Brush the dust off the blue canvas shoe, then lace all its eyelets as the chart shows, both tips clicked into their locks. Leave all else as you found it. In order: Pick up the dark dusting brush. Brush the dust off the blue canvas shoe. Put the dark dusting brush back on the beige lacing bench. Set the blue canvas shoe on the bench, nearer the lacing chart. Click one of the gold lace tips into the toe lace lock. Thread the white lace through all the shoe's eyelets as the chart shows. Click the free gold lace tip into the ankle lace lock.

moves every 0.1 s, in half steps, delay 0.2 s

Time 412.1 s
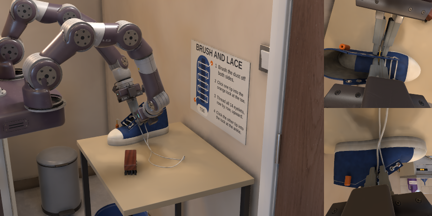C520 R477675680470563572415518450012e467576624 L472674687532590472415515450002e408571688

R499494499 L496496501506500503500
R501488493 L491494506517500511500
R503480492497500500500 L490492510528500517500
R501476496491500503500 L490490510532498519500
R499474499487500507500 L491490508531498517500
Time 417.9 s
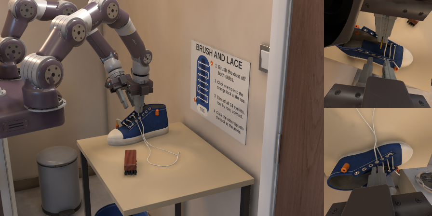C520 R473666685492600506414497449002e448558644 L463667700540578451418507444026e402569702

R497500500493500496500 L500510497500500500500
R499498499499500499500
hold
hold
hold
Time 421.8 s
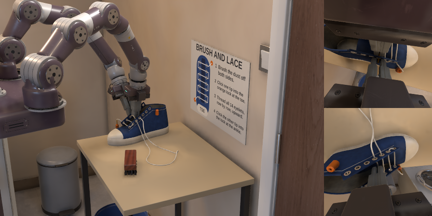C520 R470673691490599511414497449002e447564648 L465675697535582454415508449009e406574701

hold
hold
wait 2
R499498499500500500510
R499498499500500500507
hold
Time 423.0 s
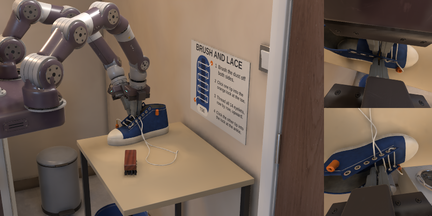C520 R470673690490599511414497449008e447563648 L464675698535582455415508449002e406574701

R500472500501500501508 L489496514503500503500
R496476504504500504500 L487494518503500503500
R491482511508500506500 L484490521504498504500
R487486518511498506500 L481482527504498504500
R484490521513498507500 L480478531504500504500
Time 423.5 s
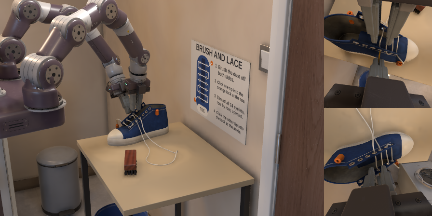C520 R470665691489599512414497449016e446559645 L462674702534584457415507448002e404573703

R484494524515500510500 L479478532503500506500
R484502524517500511500 L479478532503500506500
R486508523520500511500 L480478531504502507500
R486512520520500511500 L479478530504502507500
R489516514516500507500 L479480530503500506500
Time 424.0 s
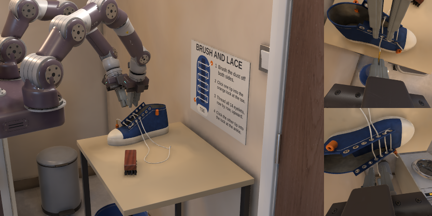C520 R466664697481595524415496447016e447559645 L456669711531586460415505447002e401568706

R491522508510500504500 L484484524501500504500
R496526504 L491490511
R499522501
R499510499501500501500
hold
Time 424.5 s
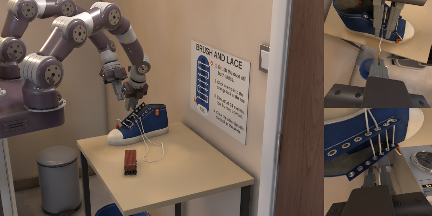C520 R464669701475591534415497447016e449564646 L452665717526588461415503448002e399565708

hold
hold
R499498499500500500484
hold
hold
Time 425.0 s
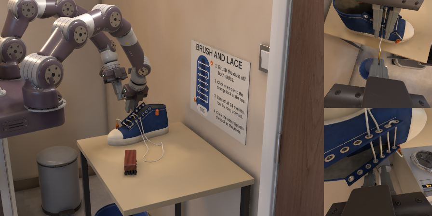C520 R464671701475590535415497447016e449566646 L452665717526588461415503448002e399565708

hold
hold
hold
L499498499500500500510
hold
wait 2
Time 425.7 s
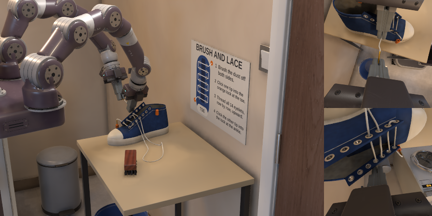C520 R464671701475590535415497447001e449566646 L452665718526588461415502448012e399565708

R499498499506504492500 L497500500500500500512
R500498500514514475500 L494500506
R500496500520520463500 L496504501497496497500
R501496496520520463500 L504512490487488493500
R503498494519518465500 L511518480482484490500
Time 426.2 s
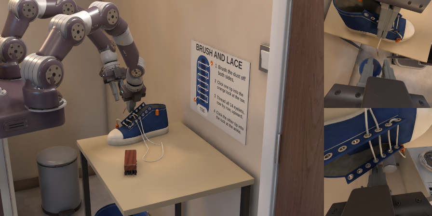C520 R464671702488590542412510453001e447563645 L452666719526588461415502448024e399566709

R501500496517516469500 L513520479482484490500
R501500496517516472500 L513518482482486490500
R500500494514512477500e445552444 L511518480480486491500e503518509
R497500494509506489500 L514522475476484490500
L514524477476486490500
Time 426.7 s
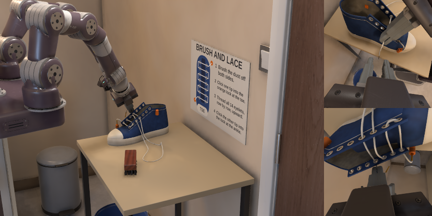C520 R465670702521580556414543471001e430570632 L455671714539578451422499437024e399572712

L510512487486492494500
hold
hold
L497498497
hold
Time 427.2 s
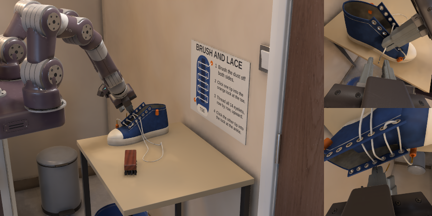C520 R465671701524578558415546474001e427573628 L457674711546569445427494431024e400579714

hold
L500500497
hold
hold
L503506492491494503500
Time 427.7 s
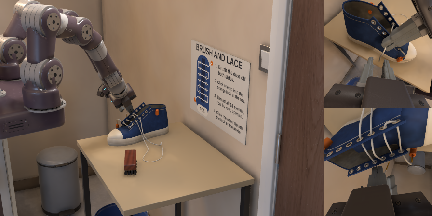C520 R465670701524578558415546474001e427573628 L457675711547569445427495431024e400579714

L506512486487490504500
L509510483491492503500
L510506482
L509502480
L507500482
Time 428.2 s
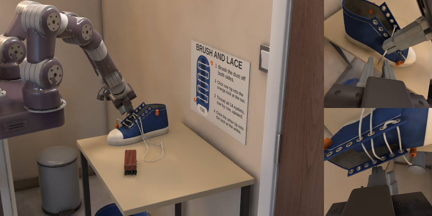C520 R465670702524578558415546474001e427573628 L459677708548567443431488428024e401582714

hold
L501498496
L500498497500500500487
hold
hold
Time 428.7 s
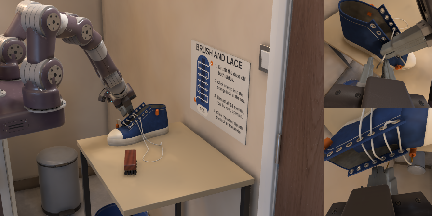C520 R465670701524578558415546474001e427573628 L460677705548567443431489428024e403582713

hold
L499498499500500500489
hold
hold
hold
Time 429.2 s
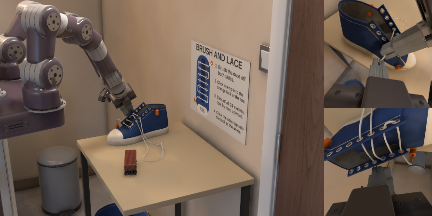C520 R465670701524578558415546474001e427573628 L460677705548567443431489428002e403582713

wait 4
R499498499500500500513
hold
hold
hold
R501488493 L493488510508500506500
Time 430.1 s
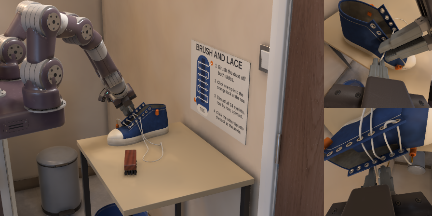C520 R465670702524578558415546474014e427573629 L460677705548567443431488428002e403582713

R509468483 L481474530521500513500
R512454475 L469462545530498519500
R513448473 L460456551532496521500
R510454476492490494512 L450442558528488523500
R510466482479472484500 L437424567522474523500
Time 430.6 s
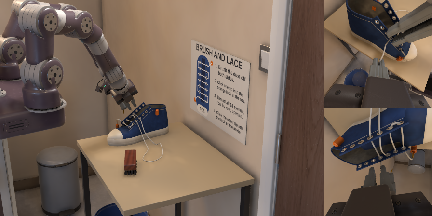C520 R467663698524578558415546474014e427567627 L456672713542579455433493426002e400573711

R506476486469458480500 L427416572518466521500
R504478487466452480500 L427418569518466519500
R504480490469452483500 L433426560515468516500
R504486490473460487500 L447438549513474513500
R504490490479468490500 L457450539511480509500
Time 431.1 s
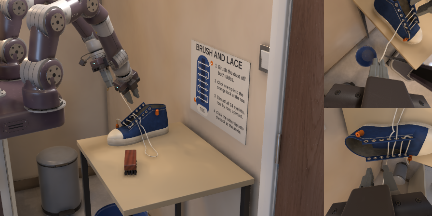C520 R469655694519586547436547439026e433551632 L439652730535592482455499411002e387551706

R503490492483470491500 L460456536510480507500
R500490492484470493500 L457454536510478507500
R500488492480464494500 L452444542513476507500
R503486489476458493500 L444434549516472507500
R507484484475452491500 L437426556517468506500
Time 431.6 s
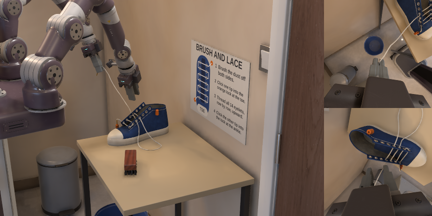C520 R469652692514592536463538415026e438542639 L427639742531595498475506403002e378540701

R509482486473444493500 L429420565518464504500
R507484487470438496500e503502503 L423412570521462504500e461462471
R506488489470436498500 L422408574524460502500e463464471
R504490490473436501500e507510513 L422408574524460499500e469466474
R504492490476436504500e510522516 L420410573524460496500e473468479
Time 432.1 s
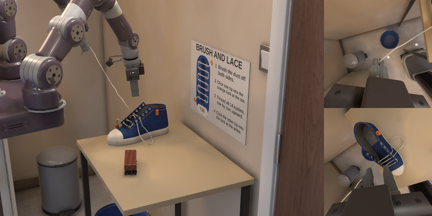C520 R471648689507598516513515402026e438543639 L409618759525594522505522403002e367530693

R506494492483434503500 L420408573525460495500
R506498494500434500500 L420408573526460492500
R506500494516434499500 L420406573527462490500
R504502493521434496500 L419406572528464489500
R504506496521432493500 L449438545516464485500
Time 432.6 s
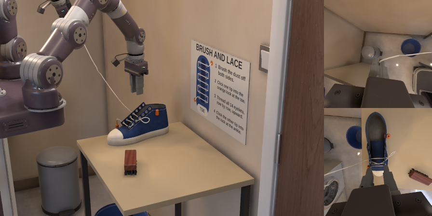C520 R473647688500600506568504427026e440546641 L388594779518585550540540418002e359523687

R504510499520432492500 L511506486489466477500
R506512500520434489500 L563560441471468473500
R507514499520436486500 L583578424463470471500
R506514497520434483500 L584580420458470471500
R504514499521434482500 L581580420456470473500
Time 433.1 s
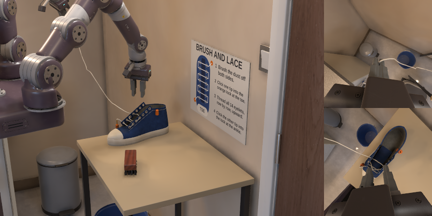C520 R474650688498597525598506482026e443544637 L388593779516585551571526434002e359523686

R503514500521436479500 L580580421456468476500
R503516500521438476500 L581578420456468478500
R501518501519450479500 L581580420456468478500
R500526503510474490500 L583580421456466481500
R499530504 L583578421455466486500
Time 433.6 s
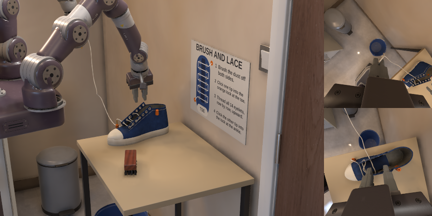C520 R476655688497591541591486539026e448546635 L410615759524595522589487457002e366526692

R496532504 L583578421453466487500
R494530506 L583578421455466488500
R494530506 L580580421453466490500
R496524501 L580578421452466494500
R497512500 L583578421452466497500
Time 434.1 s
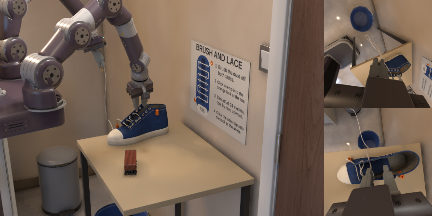C520 R475664690496590543588483545026e451552638 L433637738532595492595468497002e379535702

L583578421453466498500
L581578423452468500500
L573570426453472498500
L558556434458482491500
L544544442462492484500
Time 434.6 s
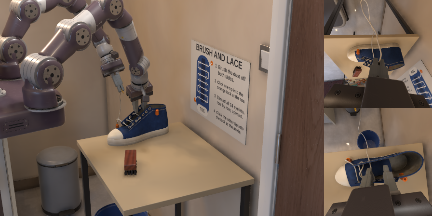C520 R475666691496590543588483544026e452554640 L455659718538584462589477539002e398553711

L534536447465496479500
L524528459473498481500
L511512480486498489500
hold
hold
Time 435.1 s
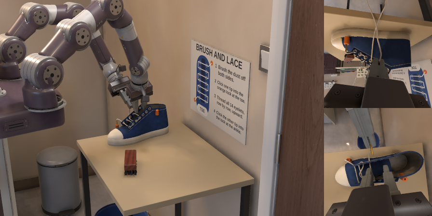C520 R475666691496590543588483544026e452554640 L465669705549565442584481550002e407572715

hold
hold
hold
hold
hold
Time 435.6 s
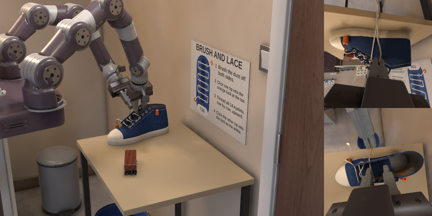C520 R475666691496590543588483544026e452554640 L465669705550563441584480551002e407574715

hold
hold
hold
hold
hold
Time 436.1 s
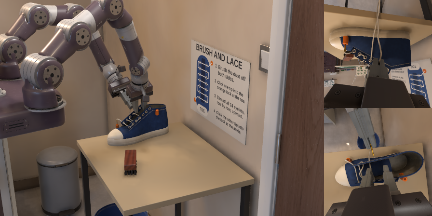C520 R475666691496590543588483544026e452554640 L465669705550563441584480551002e407574715

hold
hold
hold
hold
hold
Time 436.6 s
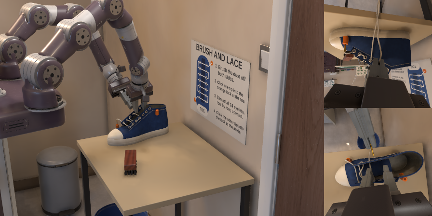C520 R475666691496590543588483544026e452554640 L465669705550563441584480551002e407574715

hold
hold
hold
hold
hold
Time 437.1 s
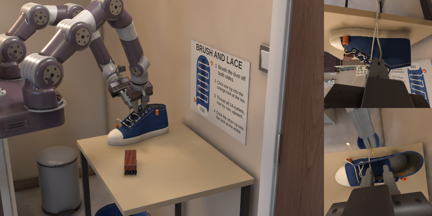C520 R475666691496590543588483544026e452554640 L465669705550563441584480551002e407574715

hold
hold
hold
hold
hold
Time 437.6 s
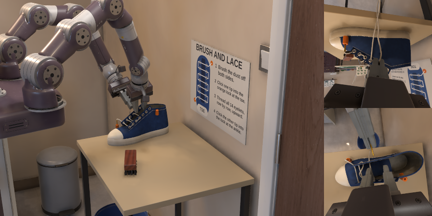C520 R475666691496590543588483544026e452554640 L465669705550563441584480551002e407574715

hold
hold
hold
hold
hold
